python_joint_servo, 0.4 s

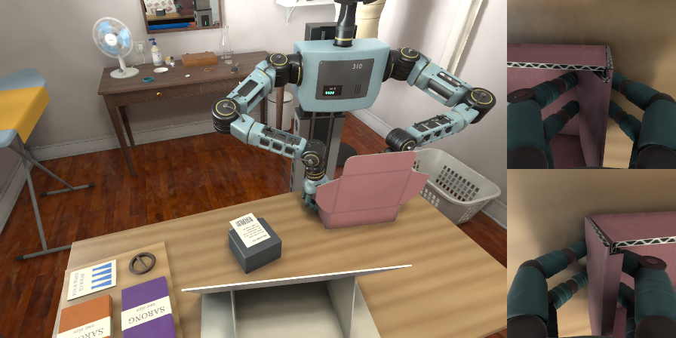R joints 65 50 -91 114 72 -70 -28, 392 -132 795, 0 17 -99, -4 98 17, 4, tips 19 -10 127, 19 10 128, -19 10 128, -19 -9 127. L joints 70 41 -94 115 70 -75 -11, 381 87 808, 1 -11 -99, -5 99 -11, 27, tips 18 23 129, 19 -21 129, -19 -21 129, -19 22 129. Torso joints 678. Base. Camera 1134 -413 1520, -80 6 -60, 9 100 -2
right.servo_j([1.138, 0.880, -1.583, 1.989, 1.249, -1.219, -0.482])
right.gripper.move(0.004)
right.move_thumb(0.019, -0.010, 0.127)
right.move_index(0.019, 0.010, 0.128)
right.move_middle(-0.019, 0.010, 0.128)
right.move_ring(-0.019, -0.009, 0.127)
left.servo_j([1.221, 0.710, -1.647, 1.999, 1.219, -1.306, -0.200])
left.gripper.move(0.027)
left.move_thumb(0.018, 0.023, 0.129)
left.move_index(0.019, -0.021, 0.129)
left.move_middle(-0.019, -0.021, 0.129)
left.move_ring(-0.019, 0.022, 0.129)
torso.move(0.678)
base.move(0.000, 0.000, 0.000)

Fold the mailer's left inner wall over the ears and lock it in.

right.servo_j([1.131, 0.872, -1.587, 1.974, 1.251, -1.212, -0.492])
right.gripper.move(0.000)
right.move_thumb(0.019, 0.000, 0.123)
right.move_index(0.019, -0.011, 0.116)
right.move_middle(-0.019, -0.012, 0.115)
right.move_ring(-0.019, 0.012, 0.117)
left.servo_j([1.240, 0.634, -1.676, 1.951, 1.209, -1.404, -0.163])
left.gripper.move(0.005)
left.move_thumb(0.018, 0.015, 0.128)
left.move_index(0.019, -0.006, 0.125)
left.move_middle(-0.019, -0.007, 0.125)
left.move_ring(-0.019, 0.006, 0.125)
